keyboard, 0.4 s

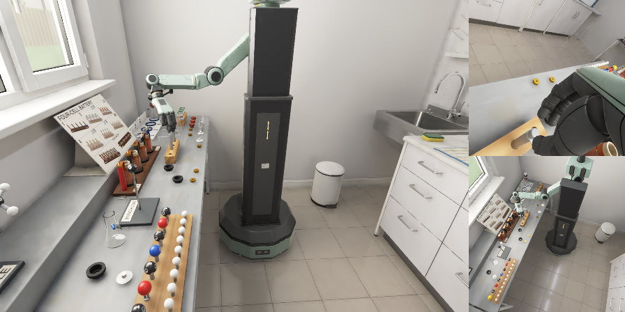R -352 453 1281, 0 100 0, 59 0 -81, 27, tips 19 33 149, 31 79 150, 8 79 150, -13 48 80. Base. Camera 627, 0 44 90, 100 -1 0

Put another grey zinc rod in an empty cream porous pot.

> f27 w1 q1 x9 thumb 0 5 0 index 0 -5 0 middle 0 -6 0
